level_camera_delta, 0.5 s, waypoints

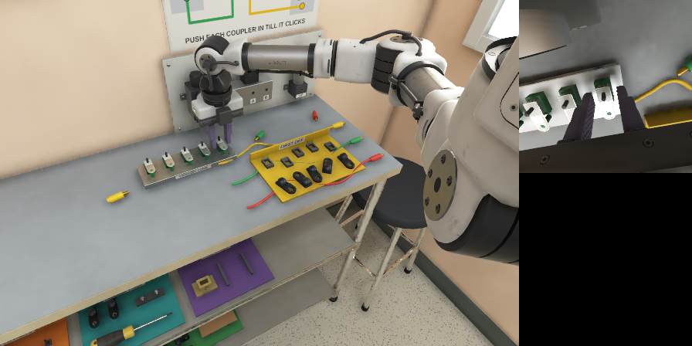R -84 519 653, 1 100 0, 87 -1 49, 30. Base. Camera 561, 2 69 72, 100 -3 0

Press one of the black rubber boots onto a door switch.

R540457492500508500500 B500500500
